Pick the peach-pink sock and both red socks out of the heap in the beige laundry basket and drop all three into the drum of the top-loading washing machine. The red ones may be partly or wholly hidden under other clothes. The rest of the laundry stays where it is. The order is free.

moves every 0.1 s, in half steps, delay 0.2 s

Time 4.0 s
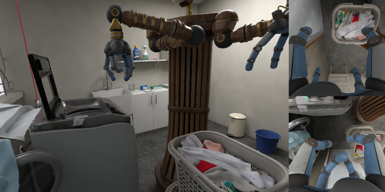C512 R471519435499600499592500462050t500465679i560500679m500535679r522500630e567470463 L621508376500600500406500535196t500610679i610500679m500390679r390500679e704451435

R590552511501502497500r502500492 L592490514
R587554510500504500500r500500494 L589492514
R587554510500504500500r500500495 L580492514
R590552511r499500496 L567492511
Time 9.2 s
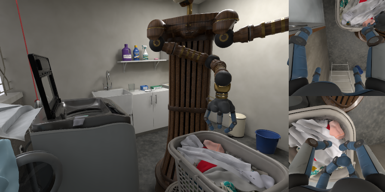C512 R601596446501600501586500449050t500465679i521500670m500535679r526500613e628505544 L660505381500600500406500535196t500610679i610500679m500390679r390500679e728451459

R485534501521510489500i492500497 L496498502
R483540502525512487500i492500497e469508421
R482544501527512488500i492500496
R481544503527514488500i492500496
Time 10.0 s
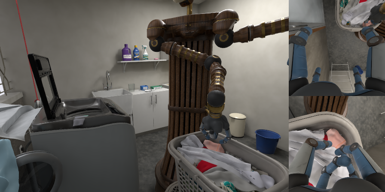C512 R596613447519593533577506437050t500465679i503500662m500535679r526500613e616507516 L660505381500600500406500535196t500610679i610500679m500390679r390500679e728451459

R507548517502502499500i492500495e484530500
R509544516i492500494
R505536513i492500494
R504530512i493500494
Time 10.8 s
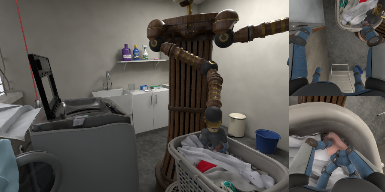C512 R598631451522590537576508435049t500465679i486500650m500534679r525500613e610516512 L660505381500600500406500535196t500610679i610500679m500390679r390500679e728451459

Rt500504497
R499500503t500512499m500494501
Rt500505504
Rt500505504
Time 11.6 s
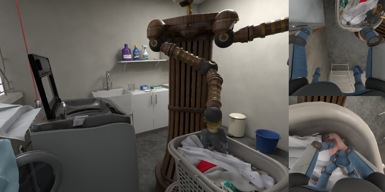C512 R598631451522590536576507435033t500476681i484500650m500528680r525500613e610516513 L660505381500600500406500535196t500610679i610500679m500390679r390500679e728451459

Rt500516493m500494500
Rt500514493m500494499
Rm500493499
Rm500492498
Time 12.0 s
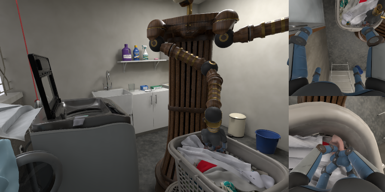C512 R598631451522590536576507435013t500490677i484500650m500523681r525500613e610516513 L660505381500600500406500535196t500610679i610500679m500390679r390500679e728451459

Rm500491497
Rm500490496
Rm500489496
hold
R498496501
R495488496m500488494
R493476490
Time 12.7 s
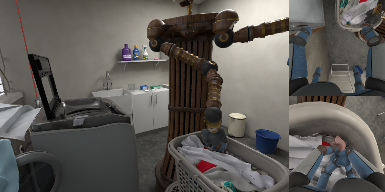C512 R598631451522591536576507435006t500495674i484500650m500521682r525500613e610516513 L660505381500600500406500535196t500610679i610500679m500390679r390500679e728451459

R490464485
R487456480
R484450479e498484483
R482444480e499482485
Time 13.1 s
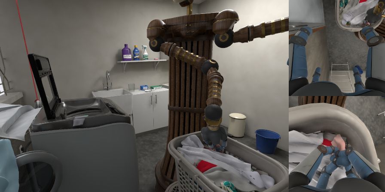C512 R597627449522591536576507435006t500495674i484500650m500520682r525500613e610513511 L660505381500600500406500535196t500610679i610500679m500390679r390500679e728451459

R483444482498500501500e503478489
R483440484495500503500
R483430489489498506500
R479420491485498510500
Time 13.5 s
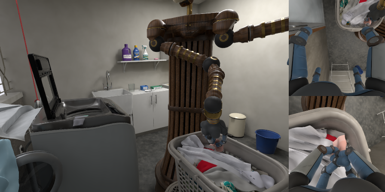C512 R593615444522591535575507435006t500495674i484500650m500520682r525500613e611509509 L660505381500600500406500535196t500610679i610500679m500390679r390500679e728451459

R479416495483500511500e530472531
R478414496483500511500e529474532
R478412496483498511500e526474531
R478412496485498510500e520488533
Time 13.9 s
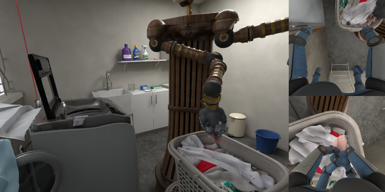C512 R589598441517595525575504434006t500495674i484500650m500520682r525500613e618501515 L660505381500600500406500535196t500610679i610500679m500390679r390500679e728451459

R478414496485498510500e517494532
R478416496483500511500e518486529
R480418497485500510500e514492526
R483424498487498509500e508506523
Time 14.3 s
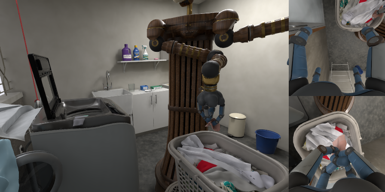C512 R584581439510598514576502435006t500495674i484500650m500520682r525500613e624497523 L660505381500600500406500535196t500610679i610500679m500390679r390500679e728451459

R483440498489498508500
R486454499490500507500
R493474499
hold
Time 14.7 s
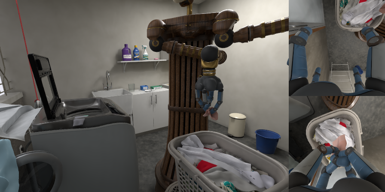C512 R580564438503600503576500435005t500495674i484500650m500520682r525500613e626496529 L660505381500600500406500535196t500610679i610500679m500390679r390500679e728451459

hold
hold
R498498505
hold
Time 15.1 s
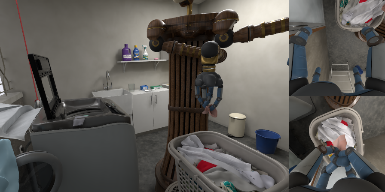C512 R579560437500600500576500435005t500495674i484500650m500520682r525500613e627495530 L660505381500600500406500535196t500610679i610500679m500390679r390500679e728451459

R492496506
R475492513
R455486522
R438480529
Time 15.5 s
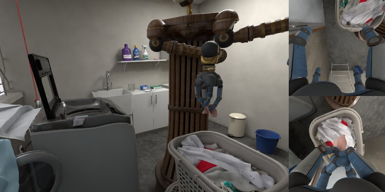C512 R578560437500600500576500435005t500495674i484500650m500520682r525500613e627495530 L660505381500600500406500535196t500610679i610500679m500390679r390500679e728451459

R428476534e493502483
R419474539e490504478
R412472543e486504469
R407472543e482504462
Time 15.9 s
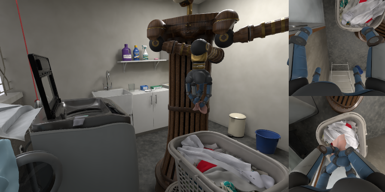C512 R568556442500600499576499435005t500495674i484500650m500520682r525500613e626495527 L660505381500600500406500535196t500610679i610500679m500390679r390500679e728451459

R407472543
R408472545
R408470545
R408470545e467500443
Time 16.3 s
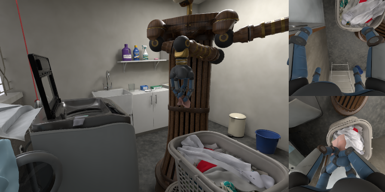C512 R546550452501600499576499435005t500495674i484500650m500520682r525500613e623495520 L660505381500600500406500535196t500610679i610500679m500390679r390500679e728451459

R407472543
R406472544e469462433
R406472544e472410427
R408472545e459412424
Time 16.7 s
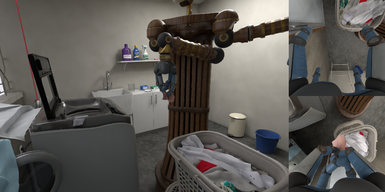C512 R526543461501600499576499435005t500495674i484500650m500520682r525500613e616494507 L660505381500600500406500535196t500610679i610500679m500390679r390500679e728451459

R408470545e445454427
R408470545e435482430
R408472545e425490431
R406474544
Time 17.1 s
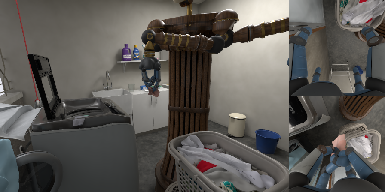C512 R505537470501600499576499435005t500495674i484500650m500520682r525500613e606478490 L660505381500600500406500535196t500610679i610500679m500390679r390500679e728451459

R406478544
R406482546
R406482546
R406486546
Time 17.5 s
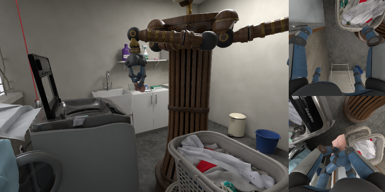C512 R485532480501600499576499435005t500495674i484500650m500520682r525500613e586474473 L660505381500600500406500535196t500610679i610500679m500390679r390500679e728451459

R404490545
R405492547e392500463
R405494547501500502500
R405498547
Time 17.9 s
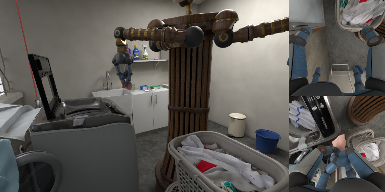C512 R464529489501600500576499435005t500495674i484500650m500520682r525500613e562470461 L660505381500600500406500535196t500610679i610500679m500390679r390500679e728451459

R405498547
R406498546
R406500546
R405500547e394504502
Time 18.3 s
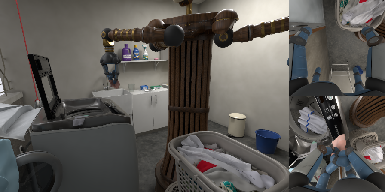C512 R443528499501600500576499435005t500495674i484500650m500520682r525500613e535469455 L660505381500600500406500535196t500610679i610500679m500390679r390500679e728451459

R405500547
R406498546
R406500544
R406510546
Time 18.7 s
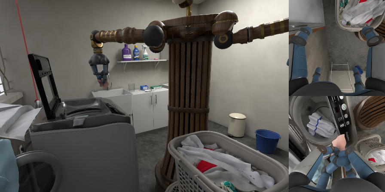C512 R422528509501600500576499435005t500495674i484500650m500520682r525500613e509468456 L660505382500600500406500535196t500610679i610500679m500390679r390500679e728452459

R408520545
R415534541e423524530
R428550534e435536528
R443564529
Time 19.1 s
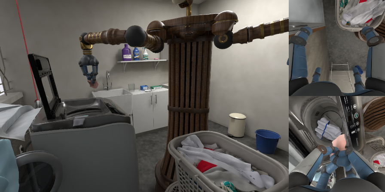C512 R401530518501600500576499435005t500495674i484500650m500520682r525500613e487467462 L660505381500600500406500535196t500610679i610500679m500390679r390500679e728452459

R459574520
R471576513
R482584509
R491586505
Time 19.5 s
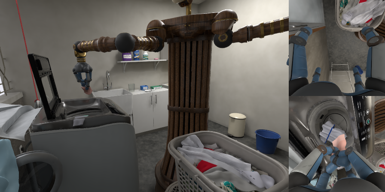C512 R389541524501600500576499435005t500495674i484500650m500520682r525500613e474474468 L660505382500600500406500535196t500610679i610500679m500390679r390500679e728451459

R495586503
R496586505
R496584505e505552509
R496574505
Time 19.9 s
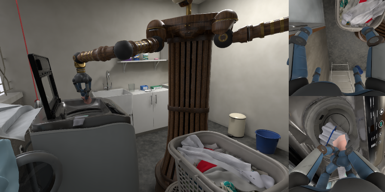C512 R385559525501600500576499435005t500495674i484500650m500520682r525500613e471484471 L660505381500600500406500535196t500610679i610500679m500390679r390500679e728451459

R497562504
R497548504
R499532503
R499514503
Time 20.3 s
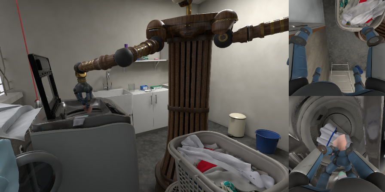C512 R384577526501600500576500435005t500495674i484500650m500520682r525500613e471493473 L660505381500600500406500535196t500610679i610500679m500390679r390500679e728451459

hold
hold
hold
hold
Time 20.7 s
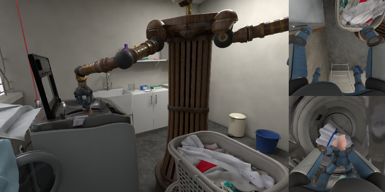C512 R384583526500600500576500435005t500495674i484500650m500520682r525500613e471495474 L660505381500600500406500535196t500610679i610500679m500390679r390500679e728451459

Rt500490502m500506500
hold
Rt500490502
Rt500490502m500506500
Rt500490502m500506500
Rt500490501m500506499
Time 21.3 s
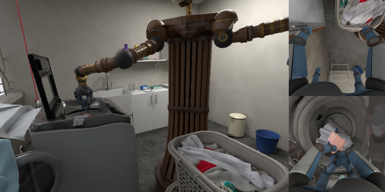C512 R384583526500600500576500435020t500486676i484500650m500525681r525500613e471495474 L660505381500600500406500535196t500610679i610500679m500390679r390500679e728451459

Rt500490501m500506499
Rt500490500m500506499
hold
Rt500498498m500502498
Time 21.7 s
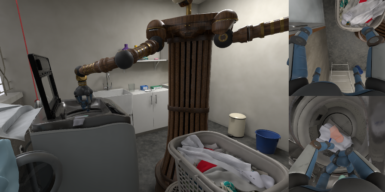C512 R384583526500600500576500435038t500474678i484500650m500531681r525500613e471495474 L660505381500600500406500535196t500610679i610500679m500390679r390500679e728451459

Rt500502497
Rm500500499
hold
hold
R501502502
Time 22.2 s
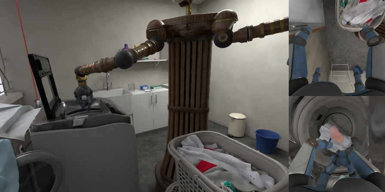C512 R384583526500600500576500435046t500469676i484500650m500535678r525500613e471495474 L660505381500600500406500535196t500610679i610500679m500390679r390500679e728451459

hold
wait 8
R503478501
R508452498
R511432494500498500500
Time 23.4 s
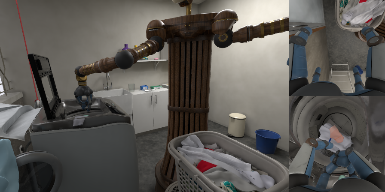C512 R384583526500600500576500435045t500470675i484500650m500535679r525500613e471495474 L660505381500600500406500535196t500610679i610500679m500390679r390500679e728451459

R516420491
R525412487500498500500e526458477
R536412478e539458472
R554424464499498498500e557464467
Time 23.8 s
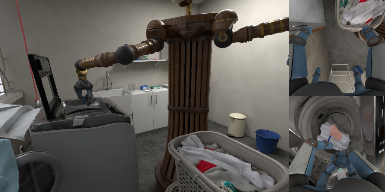C512 R386569524500600500577500436045t500470675i484500650m500535679r525500613e474488470 L660505381500600500406500535196t500610679i610500679m500390679r390500679e728451459

R570444453501496497500
R580468446
R584488441501498497500
R586500440499498498500
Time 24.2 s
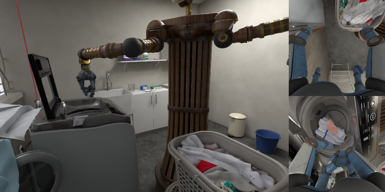C512 R398553516499600500578501437045t500470675i484500650m500535679r525500613e487480463 L660505382500600500406500535196t500610679i610500679m500390679r390500679e728452459

R587502442499498498500
R585502443e606502486
R585504443501498497500e605506493
R585506443501496497500e610502498
